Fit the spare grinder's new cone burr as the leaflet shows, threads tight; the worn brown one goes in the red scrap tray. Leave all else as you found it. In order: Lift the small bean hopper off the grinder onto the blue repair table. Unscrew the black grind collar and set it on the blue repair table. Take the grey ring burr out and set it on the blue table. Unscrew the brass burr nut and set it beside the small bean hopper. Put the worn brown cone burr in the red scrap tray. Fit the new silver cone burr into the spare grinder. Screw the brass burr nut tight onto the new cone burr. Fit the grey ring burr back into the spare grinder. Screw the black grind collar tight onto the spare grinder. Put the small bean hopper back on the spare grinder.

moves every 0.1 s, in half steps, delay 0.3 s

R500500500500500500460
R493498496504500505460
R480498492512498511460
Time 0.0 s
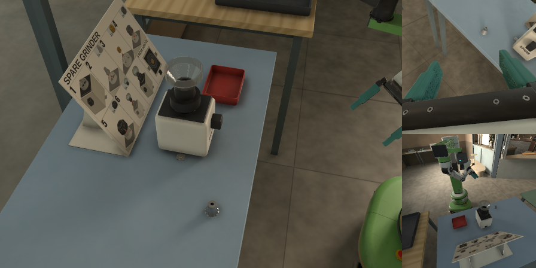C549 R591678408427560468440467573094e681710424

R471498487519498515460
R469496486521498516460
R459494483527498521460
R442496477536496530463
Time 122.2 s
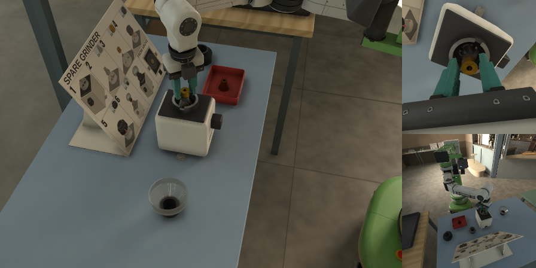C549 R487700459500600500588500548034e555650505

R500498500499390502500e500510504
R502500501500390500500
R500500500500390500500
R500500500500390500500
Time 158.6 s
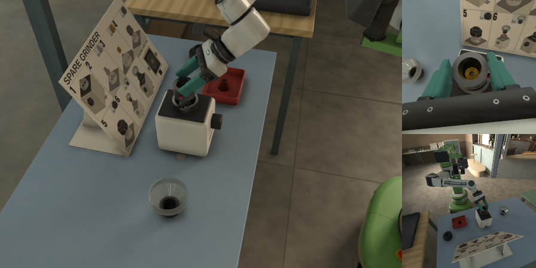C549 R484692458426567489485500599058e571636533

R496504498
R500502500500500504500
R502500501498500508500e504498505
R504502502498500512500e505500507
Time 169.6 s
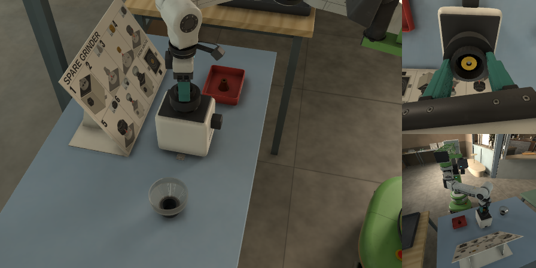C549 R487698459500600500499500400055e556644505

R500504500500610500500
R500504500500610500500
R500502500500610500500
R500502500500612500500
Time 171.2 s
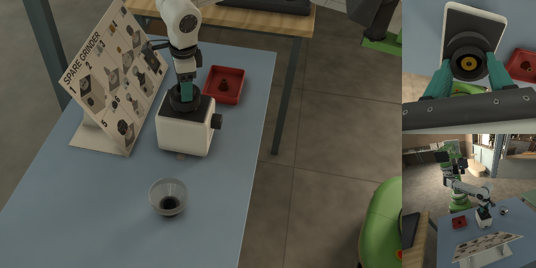C549 R487698459500600500490500600055e557640504

R500502500500610500500
R500502500500610500500
R500502500500610500500
R500502500500610500500
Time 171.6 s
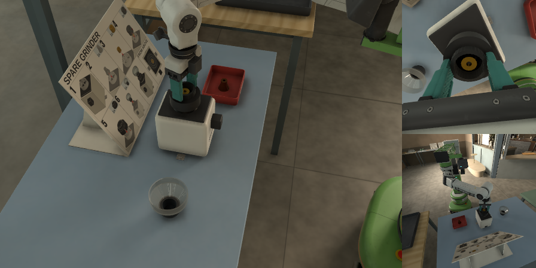C549 R487698459500600500556500583055e557639503

R500502500500610500500
R500502500500610500500
R500502500500610500500
R500502500500602500510e503486495
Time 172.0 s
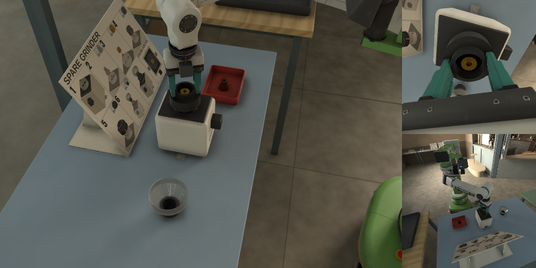C549 R487698459500600500600500510055e557637503

R500502500500566500500
R500502500500526500500
hold
R501500498500500500500
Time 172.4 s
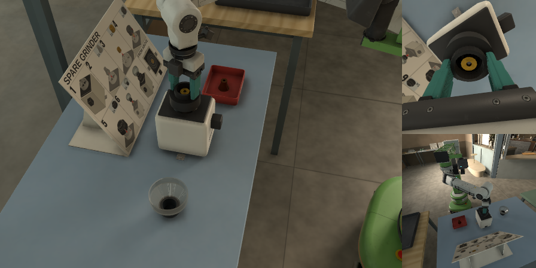C549 R487698459500600500579500438055e558635503

hold
hold
hold
R500498500500454500500
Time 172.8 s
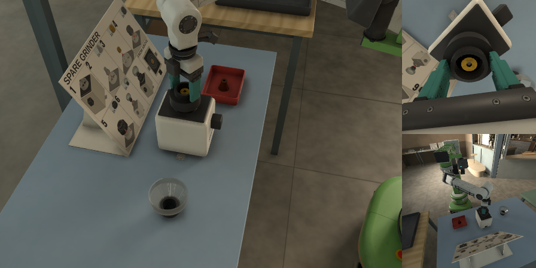C549 R487699459500600500571500429065e558635502

R500498500500410500500
R500498500500390500500
R500500500500388500500
R502500501500386500500
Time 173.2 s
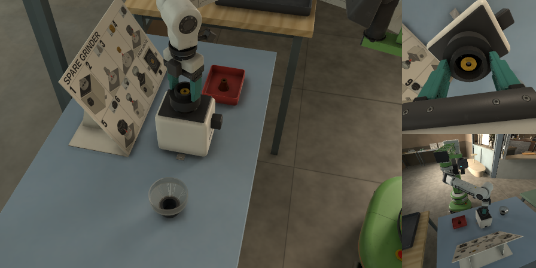C549 R487699458500600500584500446065e558635502

R500498500500386500500
R500498500500386500500
R500500500500388500500
R502500501500388500500
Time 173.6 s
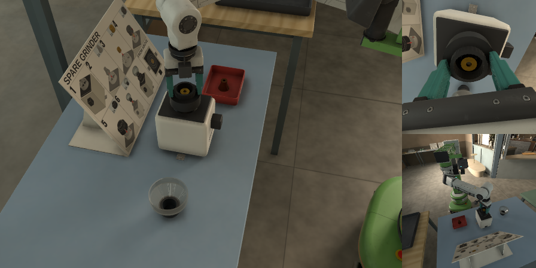C549 R487699458500600500599500513065e557637503

R500498500499386502500
R500498500499386502500
R500498500500388500500
R500500500500388500500
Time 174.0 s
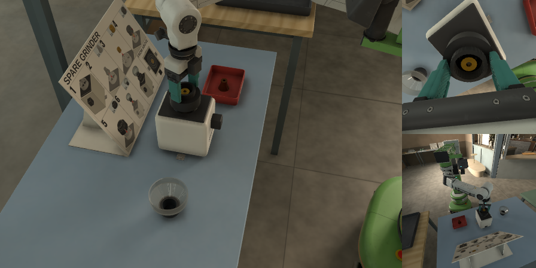C549 R487699459500600500551500586065e557639503

R500500500500386500500
R502500501500386500500
R500498500500388500500
R500498500500388500500
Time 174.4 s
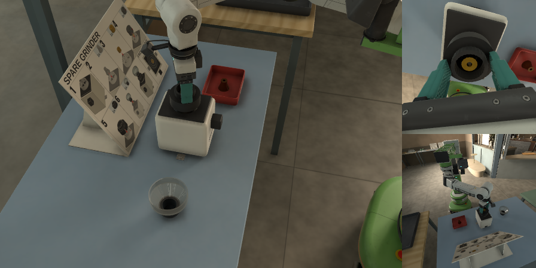C549 R487698458500600500482500598065e557640504

R500498500500388500500
R500500500500386500500
R500500500500386500500
R500500500500386500500
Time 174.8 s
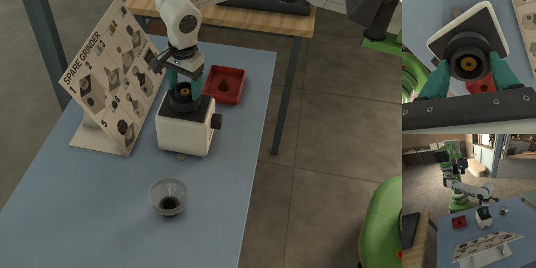C549 R487698459500600500417500555065e556642504

R500498500500388500500
R502498501500388500500
R503498499500388500500
R500498500500386500500
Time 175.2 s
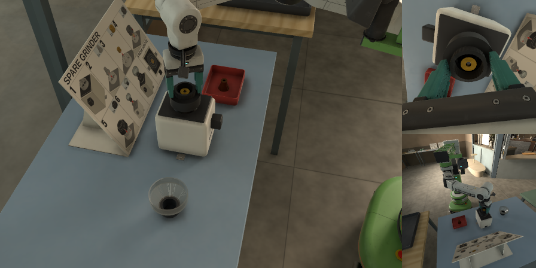C549 R487698459500600500405500467065e556643504

R500500500500386500500
R500500500500388500500
R500500500500394500500
R500498500500432500500
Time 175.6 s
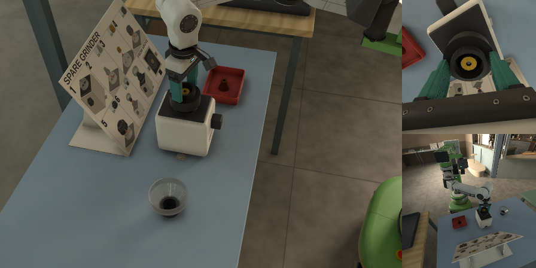C549 R487698459500600500449500414065e556644504

R500498500500474500500
R500498500500496500500
R500500500500500500478
hold
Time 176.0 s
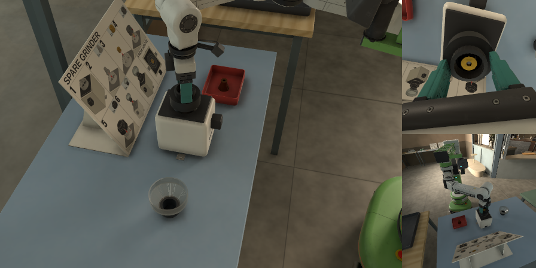C549 R487698459500600500517500401065e556645505

hold
hold
hold
hold
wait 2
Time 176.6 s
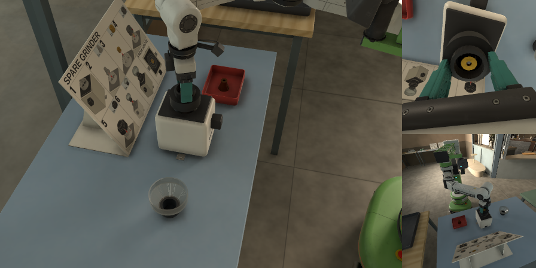C549 R487698459500600500518500402062e556645505

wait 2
R502498501500544500500
R502498501500590500500
R502498501500612500500
R500498500500614500500
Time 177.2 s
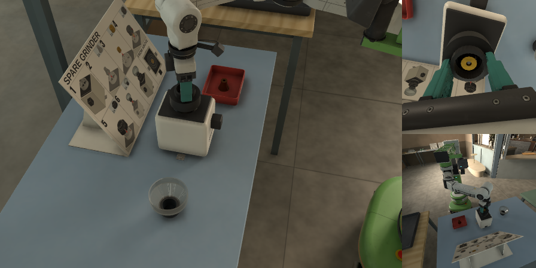C549 R487698459500600500515500401055e556645505

R501498498500614500500
R501498498500614500500
R501498498500612500500
R500498500500612500500e500488496
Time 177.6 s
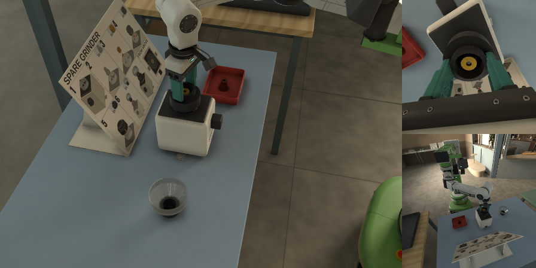C549 R487698459500600500441500419055e556644505

R500498500500614500500
R500498500500614500500
R501498498500614500500
R500498500500612500500
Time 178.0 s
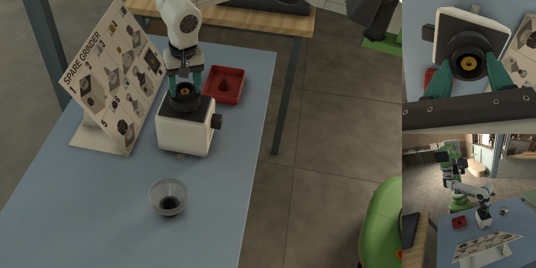C549 R487698459500600500401500487055e556643505

R498498499500612500500
R498498499500614500500
R498498499500614500500
R498498499500614500500
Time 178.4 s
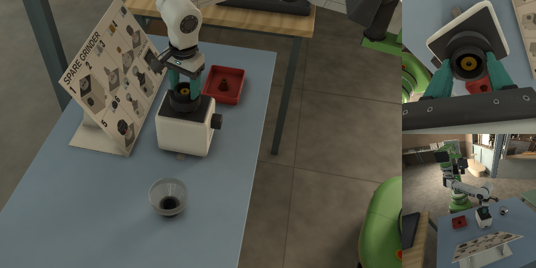C549 R487699459500600500416500555055e557641504

R498498499500614500500
R498498499500614500500
R498498499500612500500
R498498499500612500500
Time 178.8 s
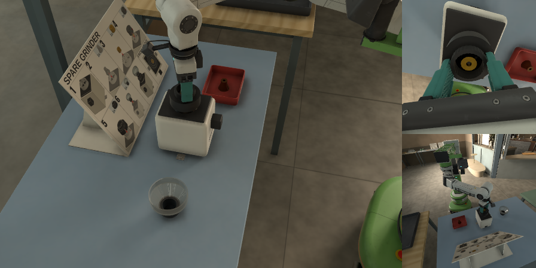C549 R488699459500600500492500600055e557640504

R497498501500614500500
R499498502500614500500
R499498502500614500500
R499498502500614500500
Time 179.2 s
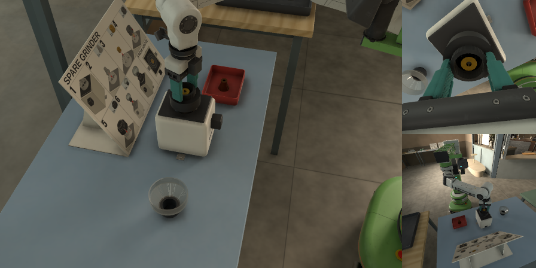C549 R488699458500600500559500581055e557639503

R500498500500614500500e503484495
R500498500500614500500
R500498500500612500500
R500498500500606500511
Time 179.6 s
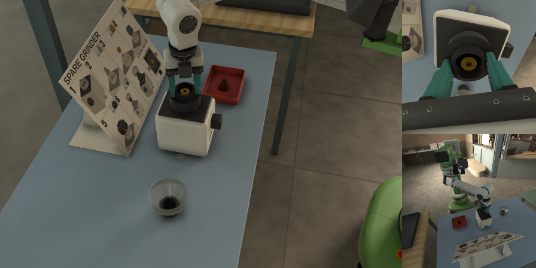C549 R487699458500600500599500513055e557638503

R500498500500568500500
R502498501500528500500
hold
hold
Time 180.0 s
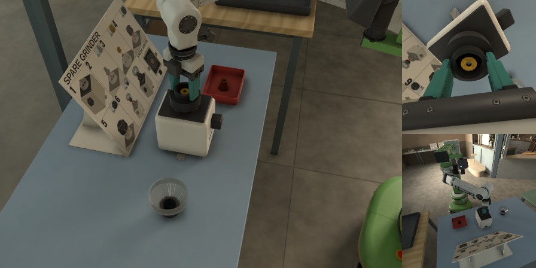C549 R487699458500600500574500433055e558635502

R500500500
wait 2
R500500500500454500500
R500500500500410500500
R500500500500388500500
R500498500500386500500
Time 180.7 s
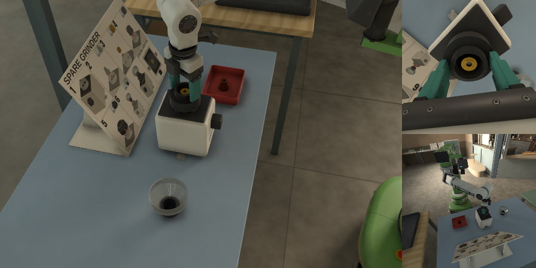C549 R487699459500600500571500429066e558635502

R500498500500386500500
R500498500500388500500
R500500500500388500500
R502500501499388502500
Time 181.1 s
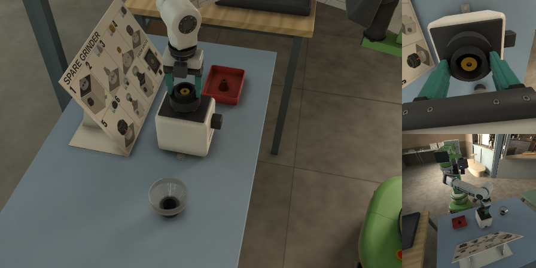C549 R487699459500600500600500493066e557637503

R502500501499386502500
R500498500500386500500
R500498500500388500500
R500500500500388500500
